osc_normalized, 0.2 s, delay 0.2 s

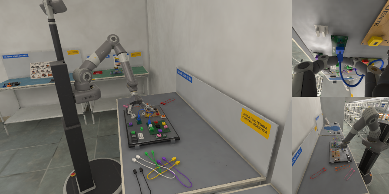R 389 -267 75, -11 -53 -84, 96 -27 4, 9, tips 0 -18 157, 30 125 156, 0 15 159, -30 126 156. Base. Camera -148 -1444 739, 43 83 -36, 87 -48 -6

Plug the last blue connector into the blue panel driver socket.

[-0.003, -0.004, -0.014, 0.000, 0.000, 0.000, 1.00, 0.000, 0.000, 0.000, 0.000, 0.000, 0.000, 0.000, 0.000, 0.000, 0.000, 0.000, 0.000, 0.000, 0.000, 0.000]
